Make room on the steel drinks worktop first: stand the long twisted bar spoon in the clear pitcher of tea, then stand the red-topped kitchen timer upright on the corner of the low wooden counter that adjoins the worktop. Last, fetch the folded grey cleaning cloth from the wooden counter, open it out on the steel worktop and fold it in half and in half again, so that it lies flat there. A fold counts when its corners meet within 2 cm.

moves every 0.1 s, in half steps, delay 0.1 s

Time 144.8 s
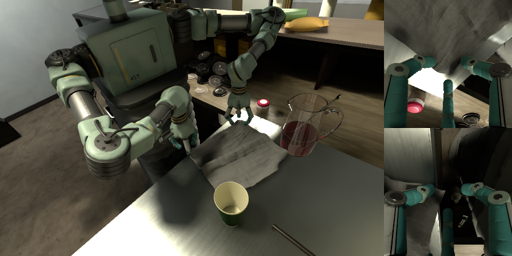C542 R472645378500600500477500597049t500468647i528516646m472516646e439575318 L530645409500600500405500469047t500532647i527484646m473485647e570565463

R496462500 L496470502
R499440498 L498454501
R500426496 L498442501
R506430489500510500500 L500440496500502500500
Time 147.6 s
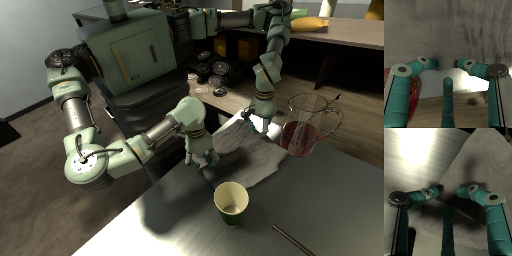C542 R488641354505600503586494550038t500473646i523513646m477513646e426583314 L547641385496600496412498548038t500527646i524487646m477487646e571559451

R495534502 L499532503500498504500
R496526500 L498526501
R496516502
hold
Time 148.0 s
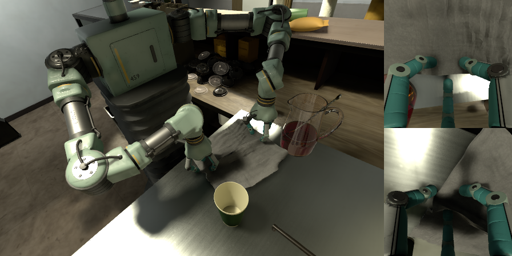C542 R488645354506600503586493550041t500472646i525515646m475514647e424587315 L547645385494600496412497547042t500529647i525486646m475486646e570561450

R498510501500500500500
R498508501t500502501i497498500m504498500 Lt500496500i497501500m503502500
Rt500503501 Lt500495500i496502500m504502500
R498508501i496498500m504498500 L496504502
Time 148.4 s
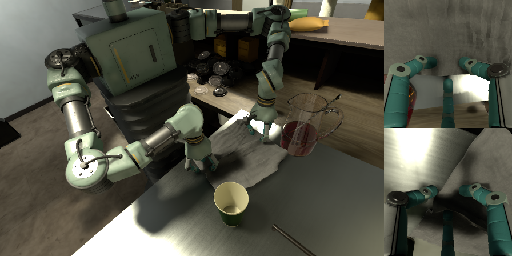C542 R488645354506600503587494550037t500474646i523514646m477514647e425586315 L547645385494600496412497547038t500526647i524487646m477487646e570561450

Rt500503501i496498500m504497500 Lt500495500i496502500m504502500
Rt500503501i496498500m504497500 Lt500495500i496502500m504502500
Rt500503501i496498500m504497500
Rt500503501i496497500m505497500 Lt500495500i496502500m504502500
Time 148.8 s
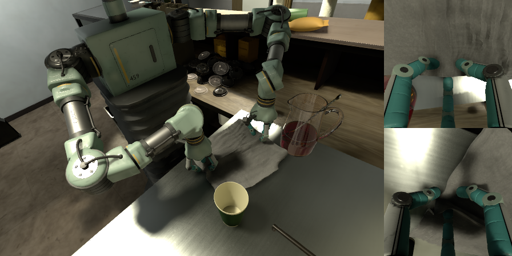C542 R488645354506600503587493550028t500479646i520512646m480512647e425587315 L547645385494600496412497547029t500521646i520488646m481489646e570562450

Rt500503501i496497500m505497500 Lt500495500m504502500
Rt500503501i496497500m505497500 Li496502500
Rt500501501i496497500m505496499 Lt500495500i496502500m504502500
Rt500498501i496497500m506496499 Lt500495500i496502500m504502500
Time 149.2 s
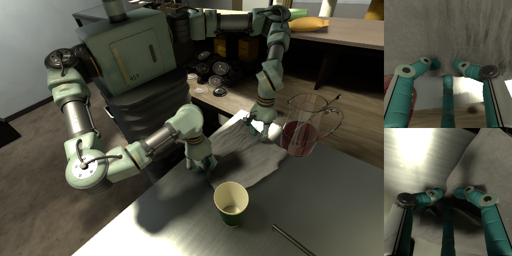C542 R488645354506600503586493550022t500483646i516510647m483511648e425587315 L547645385494600496412496547022t500517647i519490647m484491646e570562450

Ri495497500m502498499 Lt500499500i495502500m504502500
Ri495497499 Lt500501500i495503500m504502500
Ri494496499 Li499500500m504502500
Ri494496499 Lm504503500
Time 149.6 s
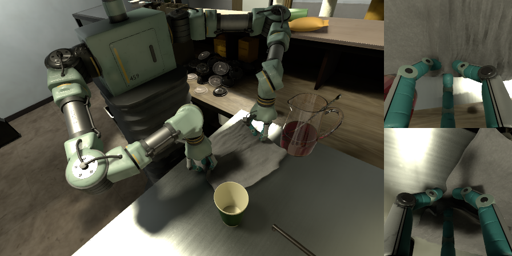C542 R488645354507600503586493550020t500482646i514508648m483510647e425587315 L547645385494600495412497547017t500517647i517491647m489493647e570561450

Ri496498499 Lm504503500
Rt500509496i486492491m515491492 Lm505503500
Rt500519490i474485481m527484483 Lm505503500
Rt500526484i467481471m535480472 Lm505503500
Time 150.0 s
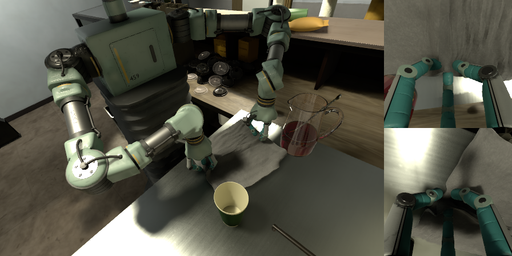C542 R488646354506600503586493550008t500486644i505503643m487509646e425587315 L547645385494600495412497547014t500517647i518491647m493496647e570561451

Rt500522487i475486478m530481475 Lm506503499
Ri476488480 Lm506503499
Rm529481476 Lt500495498i492503497m508505495
Lt500484493i479510489m520511485
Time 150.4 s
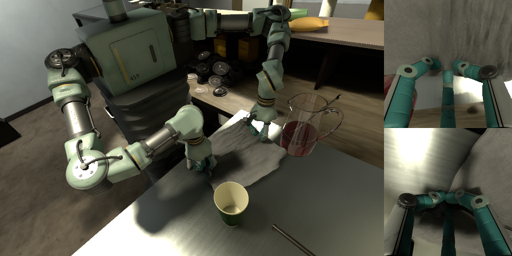C542 R488646354507600503586493550005t500488643i504501642m489509645e424587315 L547645385494600495412497547012t500517646i518491647m496498648e570561451

Lt500475486i468517478m530517472
L499502503t500474484i468516476m532518469
hold
hold
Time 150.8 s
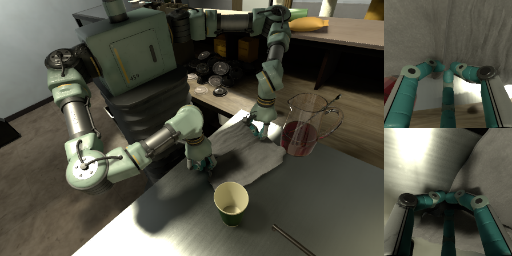C542 R488646354507600503586493550005t500488643i504501642m489509645e424587315 L547646385494600496412496547004t500512645i512495645m497499646e570562450

hold
L499502503
hold
R496504502
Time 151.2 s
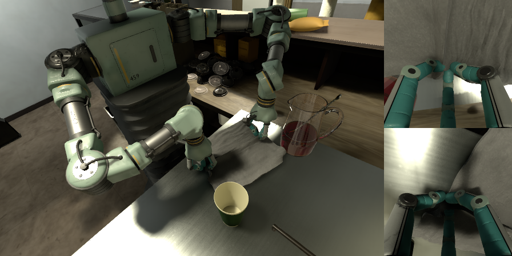C542 R488646354507600503586493550005t500488643i504501642m489509645e424587315 L547646385494600496412496547003t500512645i512495645m497499646e570562450

hold
hold
hold
R496506502
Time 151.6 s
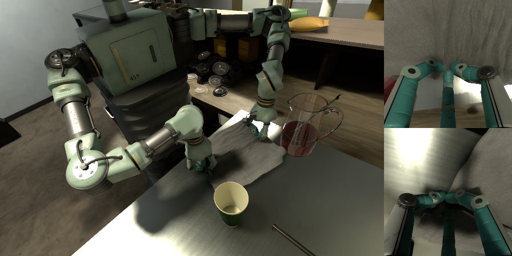C542 R488646354507600503586493550005t500488643i504501642m489509645e424587315 L547646385494600496412496547003t500512645i512495645m497499646e570562450

hold
hold
L499504503
hold
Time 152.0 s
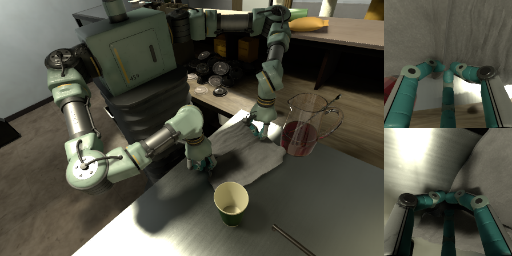C542 R488646354507600503586493550005t500488643i504501642m489509645e424587315 L547646385494600496412496547003t500512645i512495645m497499646e570562450

hold
hold
hold
R496496502 L499494503
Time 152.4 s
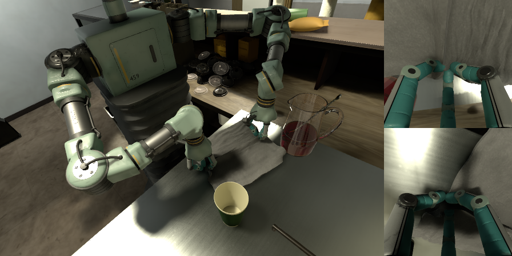C542 R488646354507600503586493550005t500488643i504501642m489509645e424587315 L547646385494600496412496547003t500512645i512495645m497499646e570562450

R496486502 L499482503
R496472502 L499470503
R496458502 L498456501
R494446501 L498446501
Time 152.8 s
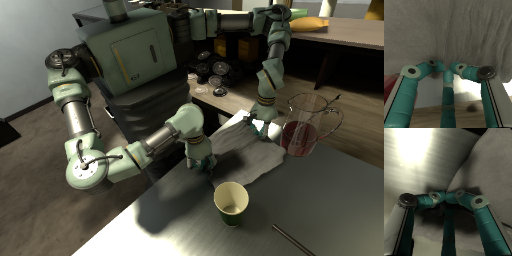C542 R488643354506600503586493550005t500488643i504501642m489509645e425585314 L547643385494600496412496547003t500512645i512495644m497499646e571560451

R494442501 L496442502
R494456501 L496454502
hold
hold
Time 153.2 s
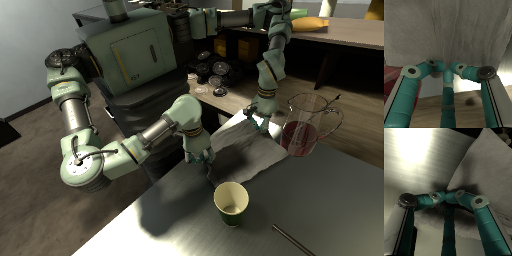C542 R488636354506600503586493550005t500488643i504501642m489509645e426581313 L547636385494600496412497547003t500512645i512495644m497499646e571556452

hold
hold
hold
hold
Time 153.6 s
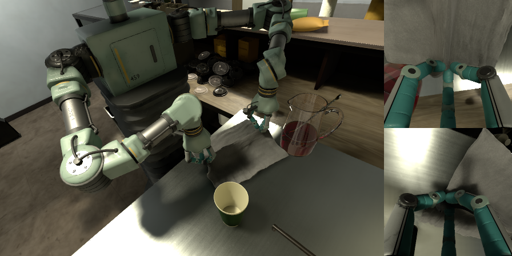C542 R488636354506600503586493550005t500488643i504501642m489509645e426581313 L547635385494600496412496547003t500512645i512495644m497499646e571556452

R487472501498496501500 L482470513503496497500
R479448503497492503500 L467444524504490494500
R473428503496488506500 L453422532504486494500
R469422505496486506500 L447416537504484494500
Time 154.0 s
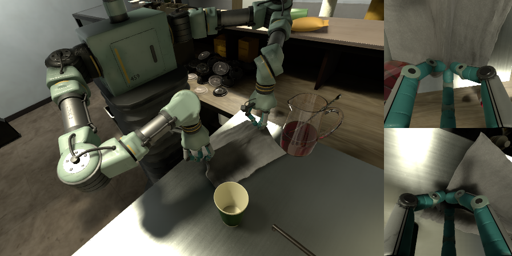C542 R486630354505600503585495552005t500488643i504501642m489509645e426576312 L544629388496600497410498544003t500512645i513495644m497499646e571553453

R467422508496484506500 L444416541506484493500
R465422509496484506500 L441420544506484493500
R463424515496482506500 L438424548507484497500
R459428521497484503500 L436430553510484502500
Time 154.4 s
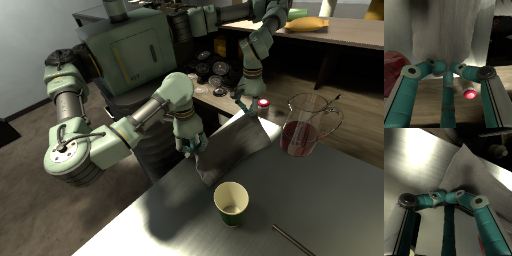C542 R481618355502600501580498560005t500488643i504501642m489509645e427567310 L535617394500600499407500536003t500512645i513496644m497499646e571547454

R453434528499484503500 L434438558511484506500
R449440534499484503500 L431444562512484508500
R447442539501482502500 L430448564512484508500
R449446538500484500500 L433452561511484506500
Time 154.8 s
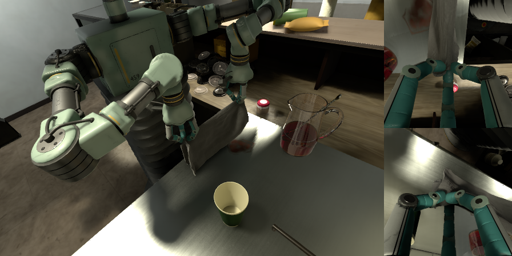C542 R474608360500600500575500567005t500488643i504501642m489509645e427560309 L525608404496600505404495527003t500512645i513496644m497499646e570543455

R462462528500488500500 L451464546509488505500
R476478515
hold
hold
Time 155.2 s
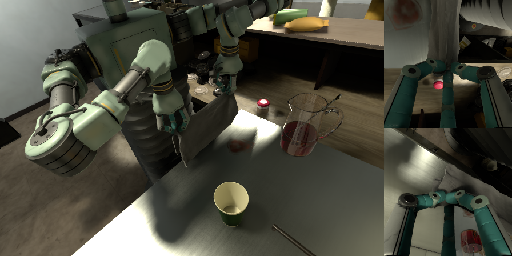C542 R469604364501600500571500570005t500488643i504501642m489509645e427557309 L519603409494600508403492522003t500512645i513496644m497499646e570541455

hold
hold
L496498502
hold
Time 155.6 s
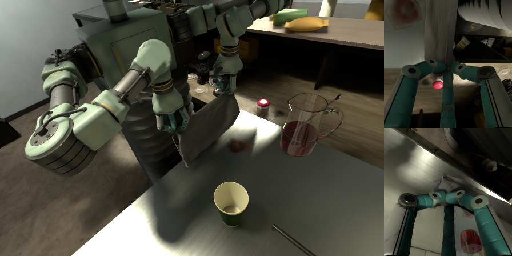C542 R469604363500600500571500571005t500488643i504501642m489509645e427557309 L519603409494599508403492522003t500512645i513496644m497499646e570541455

hold
hold
hold
hold
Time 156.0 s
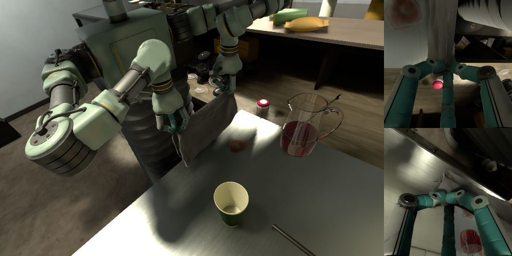C542 R469604364500600500571500571005t500488643i504501642m489509645e427557309 L519603410494599508403492522003t500512645i513496644m497499646e570541456

hold
hold
hold
hold
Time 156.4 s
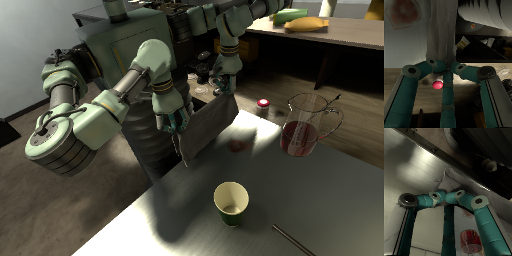C542 R469604364500600500571500571005t500488643i504501642m489509645e427557309 L519603410494599508403492522003t500512645i513496644m497499646e570541456

hold
hold
hold
hold
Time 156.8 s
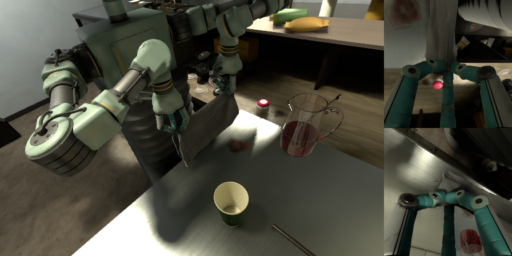C542 R469604364500600500571500571005t500488643i504501642m489509645e427557309 L519603410494599508403492522003t500512645i513496644m497499646e570541456

hold
hold
hold
hold
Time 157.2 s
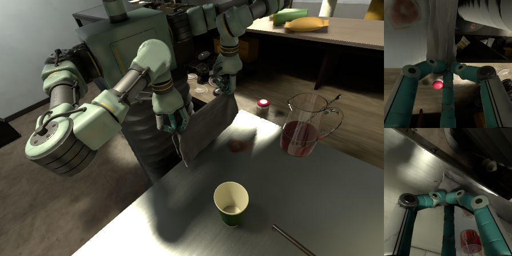C542 R469604364500600500571500571005t500488643i504501642m489509645e427557309 L519603410494599508403492522003t500512645i513496644m497499646e570541456

hold
hold
hold
hold
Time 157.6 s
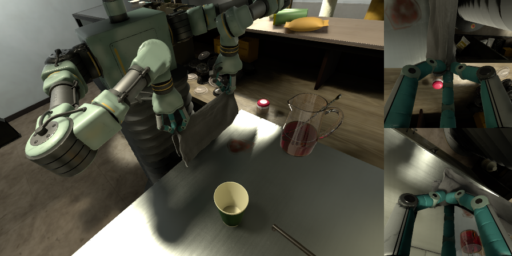C542 R469604364500600500571500571005t500488643i504501642m489509645e427557309 L519603410494599508403492522003t500512645i513496644m497499646e570541456

hold
hold
hold
hold
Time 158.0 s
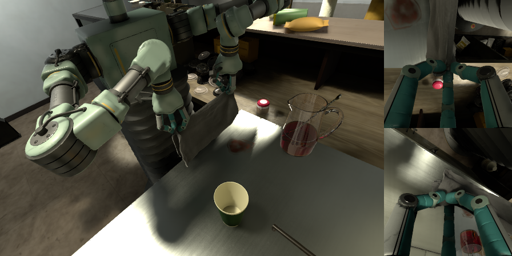C542 R469604364500600500571500571005t500488643i504501642m489509645e427557309 L519603410494599508403492522003t500512645i513496644m497499646e570541456

hold
R497502499 L497502499
R504522494 L504520494497500497500
R509544487 L508542488494502496500
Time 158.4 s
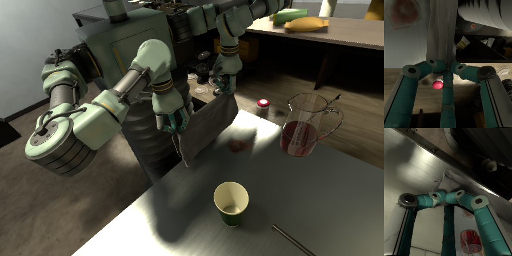C542 R470604363500600500571500571005t500488643i504501642m489509645e427557309 L519604409494600508403492522003t500512645i513496644m497499646e570542455

R515562480 L514560483490502493500
R518568477 L519568478490502493500
R524570471 L525572473490500493500e502532495
R529572467 L529572467492500493500e501530488
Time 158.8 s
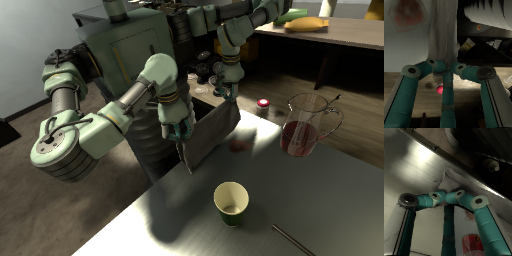C542 R473614360500600500571500571004t500488643i504501642m489509645e426564309 L522614406497600503403496523003t500512645i513496644m497499646e571547455

R537572459 L537572459e502532484
R542572452 L543572454496500495500
R548568446 L550568449
R551566442 L552566446497500497500
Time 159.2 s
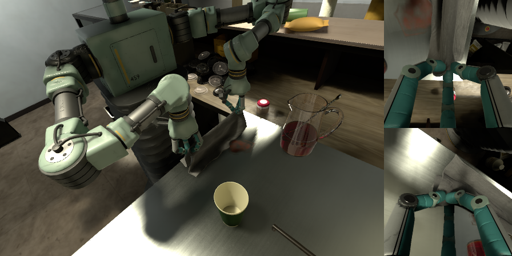C542 R479625354500600500571500570004t500488643i504501642m489509645e425569310 L528625399499600501403499523003t500512645i513496644m497499646e571552453

R551564442 L551562447
R550560445 L551556447
R548556446 L549552447
R548552446 L550550449
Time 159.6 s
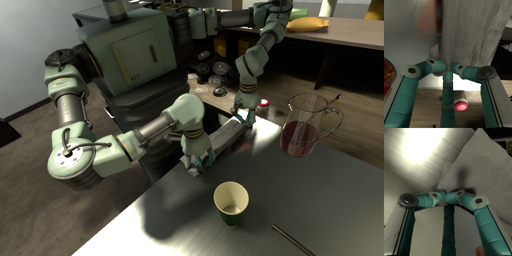C542 R488635345500600501571500570004t500488643i504501642m489509645e426574311 L537635391500600500403500523003t500512645i513496644m497499646e571556449

R548550446 L550550449
R546548446 L548546450
R533536461 L534534463
L520518480
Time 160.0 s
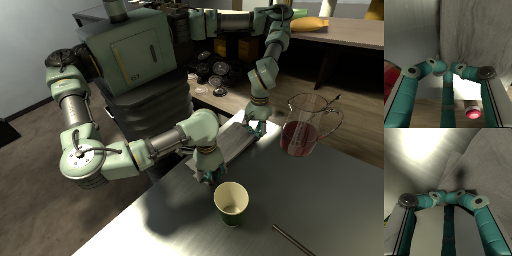C542 R495642337500600501571500570004t500488643i504501642m489509645e429577314 L544642383500600500403500523003t500512645i513496644m497499646e570560444

hold
hold
hold
hold
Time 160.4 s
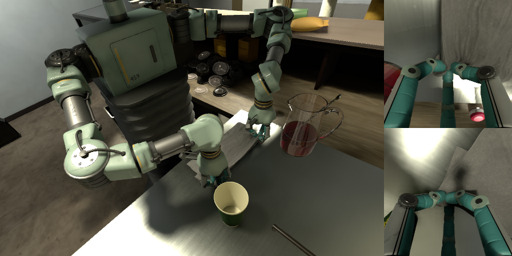C542 R496643336500600500571500570004t500488643i504501642m489509645e430578314 L545643382500600500403500523003t500512645i513496644m497499646e570561444

R490474507501500502500 L491474509502500499500
R481448517 L481448517503500501500
R474422525503500503500 L474422525503500503500
R468414527503500503500 L470414531503500503500
